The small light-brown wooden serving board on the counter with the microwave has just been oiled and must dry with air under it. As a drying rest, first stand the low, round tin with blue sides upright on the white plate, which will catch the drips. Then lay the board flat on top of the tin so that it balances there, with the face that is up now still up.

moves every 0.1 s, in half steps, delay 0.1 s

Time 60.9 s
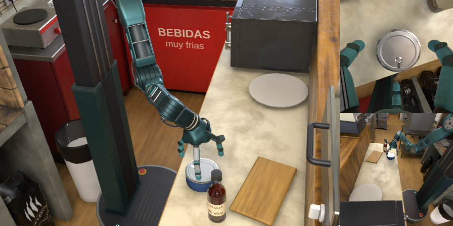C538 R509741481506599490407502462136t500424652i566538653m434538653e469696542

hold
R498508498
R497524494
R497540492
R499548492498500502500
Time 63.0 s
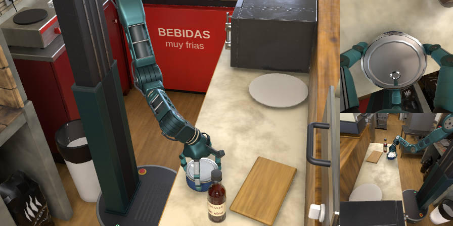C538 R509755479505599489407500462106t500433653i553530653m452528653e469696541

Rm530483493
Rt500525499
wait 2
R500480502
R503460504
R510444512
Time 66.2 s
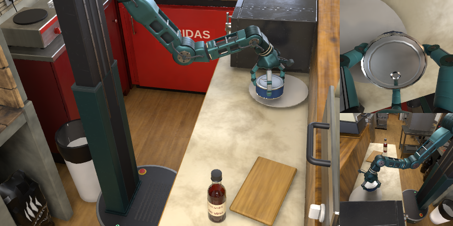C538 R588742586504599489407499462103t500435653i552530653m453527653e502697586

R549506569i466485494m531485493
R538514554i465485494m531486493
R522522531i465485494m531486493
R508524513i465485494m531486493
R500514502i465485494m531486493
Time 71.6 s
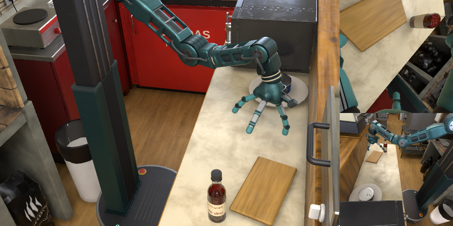C538 R554711483462586466408461503148t500399641i588551642m413550642e510672543

R492464406482500489500
R494468422484500491500
R498474441486498492500
R497482460491498494500
R499490480
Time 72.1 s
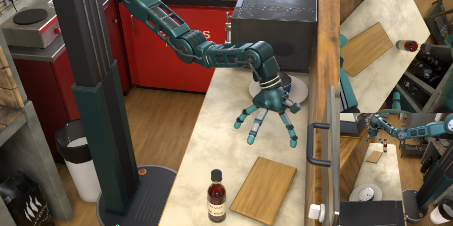C538 R552702459470584454405470508148t500399641i588551642m413550642e508663533

R501496494498500498500
hold
hold
hold
R500506500
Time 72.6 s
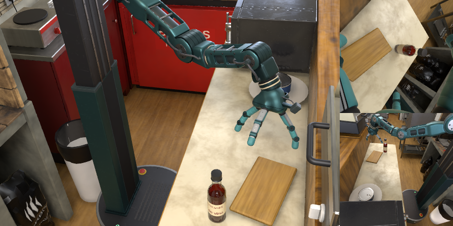C538 R552700457471583452404472508148t500399641i588551642m413550642e508662532

R498516500e500516500
R498528500e500532500
R500538500e500540500
R502544500e500542500
R502550500e500544502
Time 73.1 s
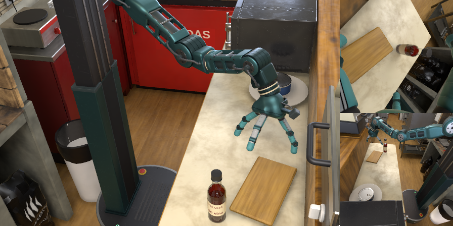C538 R552706457471583452404472508148t500399641i588551642m413550642e507668532

R500550500e500546502
R500546500e500546500
R500542500e500544500
R500544500e500544500
R500544500e500544500
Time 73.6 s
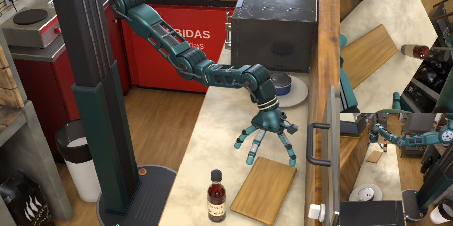C538 R552720456471583452404472508148t500399641i588551642m413550642e507680532

R500544500e500544500
R500544500e500544500
R500542500e500544500
R500542502e500544500
R500542502e500544500
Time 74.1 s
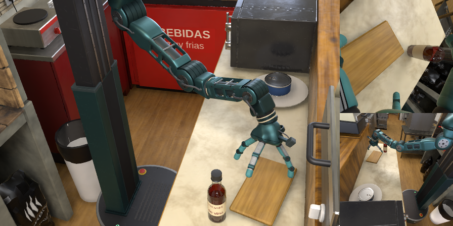C538 R552732456471583452404472508148t500399641i588551642m413550642e507692532

R500542500e500544500
R500542500e500544500
R500536500e500542500
R500528500e500536500
R500516500e500522500
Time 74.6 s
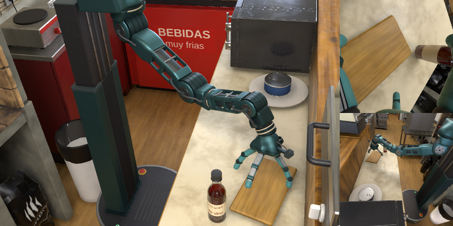C538 R552744457471583452404472508148t500399641i588551642m413550642e507704532

hold
hold
hold
hold
R508518497
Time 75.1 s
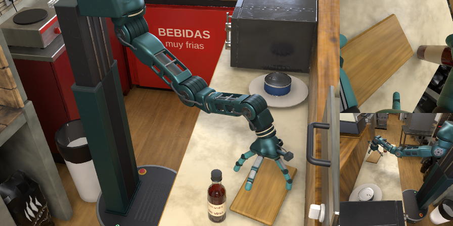C538 R552745457471583452404472508148t500399641i588551642m413550642e508707532

R513534496498500500500
R511536496
R506532497
R502518500
hold
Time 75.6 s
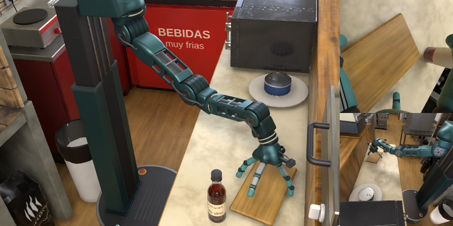C538 R554753456471583452405472509148t500399641i588551642m413550642e508705532

hold
R500502500t500503503i497498503m502499502
R500504500t500509506i492495506m507496506
R500504500t500513508i489493508m510494508
R500504500t500509505i492496505
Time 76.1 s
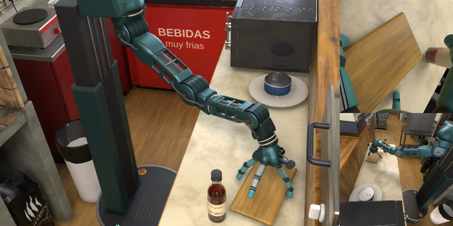C538 R555754456471583452404472509148t500403645i585549644m415549644e508706532

R498506500t500502501m505497502
Rt500507502i488493504m514492505
Rt500515504i478488506m523486507
R500508498
Rt500522508i481489506m526485509
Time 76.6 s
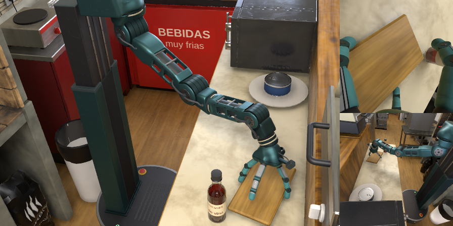C538 R555754456472583452404472509148t500411648i567539653m424544649e508705532

Rt500517507i494497503m519489508
Rt500513506i503502501m514492507
Rt500510504i510506499m511494505
Rt500508503i511506498m509495504
Rt500507503i509505498m508496504
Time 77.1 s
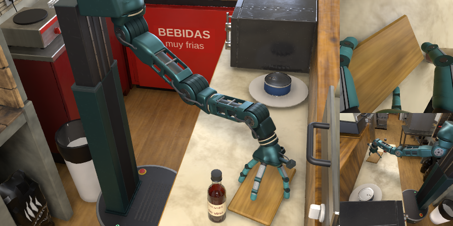C538 R555753456472583452404473508148t500411650i560535657m423544650e508705532

Rt500506503i507504498m507496504
Rt500507503i503502499m509495504
Rt500514505i492495502m518490507
R496512499t500522506i480489504m528484508
Rt500525506i477487503m532482508
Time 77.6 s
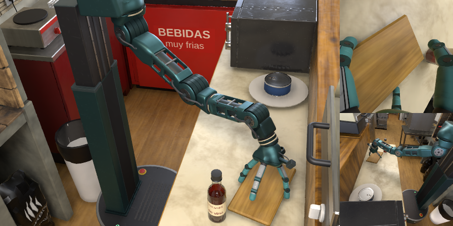C538 R555753456472583452404472508148t500412651i562536656m423544650e508705532

Rm532482508
Ri491495501
hold
R498508498
R498486500500502500500
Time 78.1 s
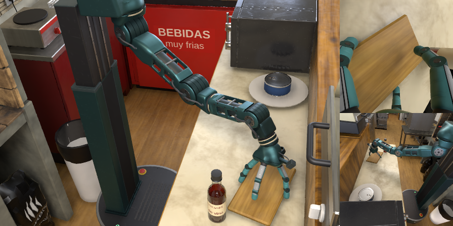C538 R555753456472583452404472508133t500412650i542524659m424544651e509705532

R500458502
R505426507498500498500
R508412523
R515426552500496500500
R526448579500494500500
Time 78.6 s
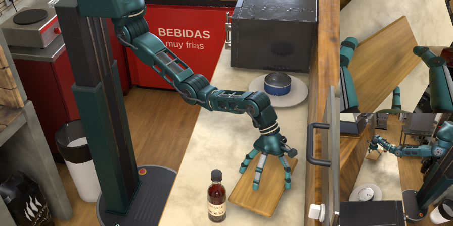C538 R556741458472583452404473509133t500412650i542524659m424544651e510705533

R531472594500492500500
R532486602500492502500
R532494604502492502500
R532496604502490500500
R532496604500490500500m532483508
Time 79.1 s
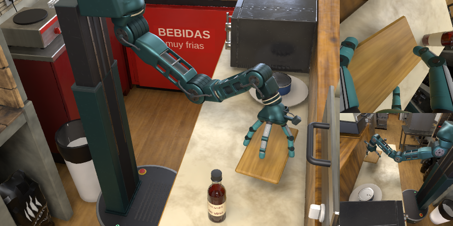C538 R564733483476583450404473501133t500412650i542524659m424544651e514714545

R532496604500490502500m532483508
R532496604502490502500m532483508
R532496604502490500500m532483508
R532496604500490500500m532483508
R532496604500490500500m532483508
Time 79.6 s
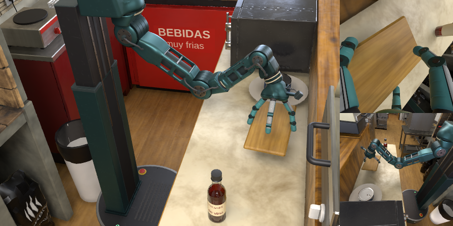C538 R573732511481583447404473491133t500412650i542524659m424544651e519720561

R532496602502490500500m532483508
R532496602502490500500m532483508
R532496602502490500500m532483508
R532494602502490500500m533483508
R532494602500490500500m533484508
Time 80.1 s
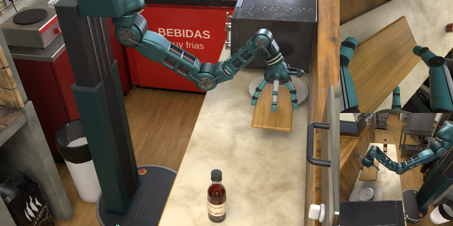C538 R582731539487583446406473481133t500412650i542524659m424544651e523720576

R532496604500490500500t499524507m533484508
R532496602502490500500t499524507m533484508
R532494602502488500500t499524507m533484508
R532494600502490500500m533484508
R529496598502494500500m533484508
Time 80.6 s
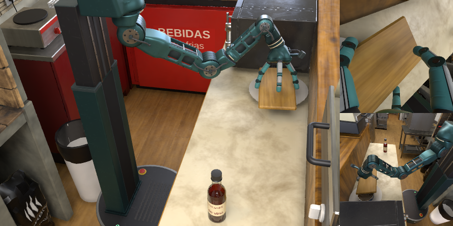C538 R592730570493583445408473471133t500412651i542524659m424544651e527715595

R526498589502496500500m533484508
R523500573m533484508
R517508550m533484508
R509514529m533484508
R502510512m533484508
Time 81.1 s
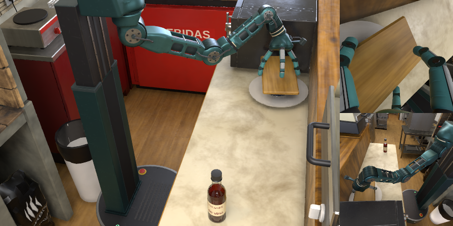C538 R599732590493583445409472469133t500412651i542524659m424544651e529709604

Rm533484508
Rm533484508
Rm533484508
R500500500m533484508
R500510500500498500500m533484508
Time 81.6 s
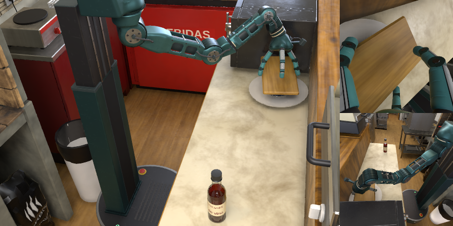C538 R599733591494583445409473469133t500412651i542524659m424544651e529710605

R498520500m533484508
R498522500m533484508
R498516502500500498500m533484508
R498508500m533484508
Rt499524507m534484508
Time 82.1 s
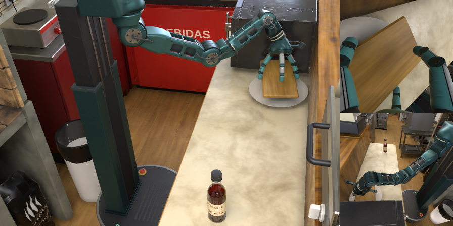C538 R599738591494583445409473468133t500412651i542524659m424544651e527712605

Rt499524507m534484508
R500500500t499524507m534484508
Rt499517506m525488508
R500502500t500506502m508496503
Rt500499500m499500500
Rt500499500i501501501m499500500
Rt500499500i502501501m499500499
Rt500499500i503502501m499500499
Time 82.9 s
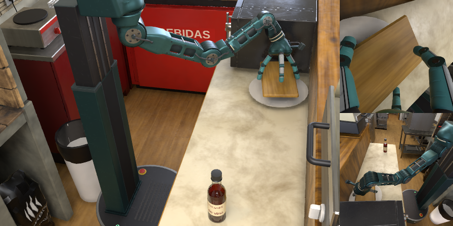C538 R599738591495583445409473468139t500409650i543525660m421545649e527713604

Rt500496498i515509498m496502497
Rt500492495i528516492m491505492
Rt500490491i534520486m487508489
Rt500491491i530518484m487507490
R500498500i520512487m493504495
R500484500t500498498m499500500
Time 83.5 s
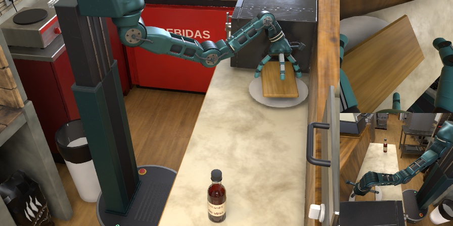C538 R599738591495583445409473468148t500398642i578545649m409553639e527713604

R498468500i505503496m502499501
R494450499m503498502
R487440498t500501500
R480440500
R476452500
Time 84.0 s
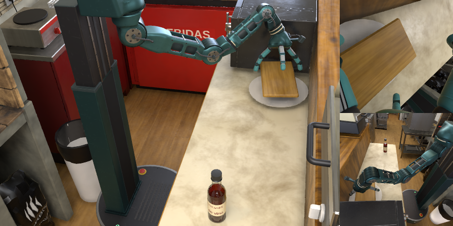C538 R597728591495583445409473468148t500396640i589551641m410552640e529709605

R480464500
R484476499
R492488499
R498496500498500502500
hold
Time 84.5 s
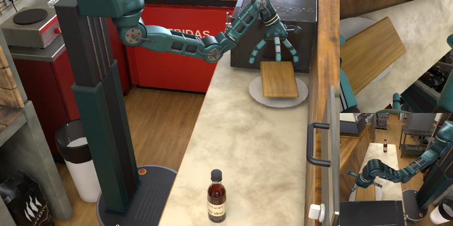C538 R592719591495583445409473468148t500397639i589551641m410552640e529708606

hold
R500500498
hold
hold
hold
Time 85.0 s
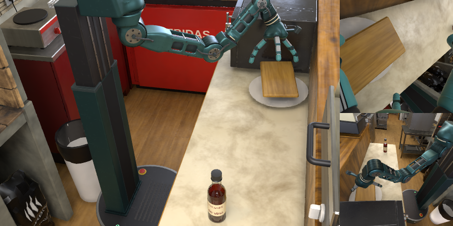C538 R592719591494583444409472468148t500397639i589551641m410552640e529708606

hold
hold
hold
hold
hold
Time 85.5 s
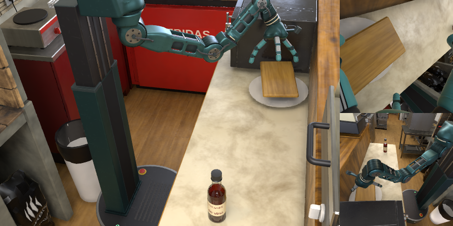C538 R592719591494583444409472468148t500397639i589551641m410552640e529708606

hold
hold
hold
hold
hold
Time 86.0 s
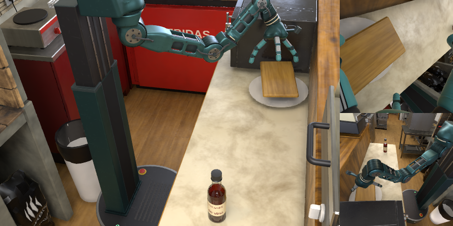C538 R592719591494583444409472468148t500397639i589551641m410552640e529708606

done
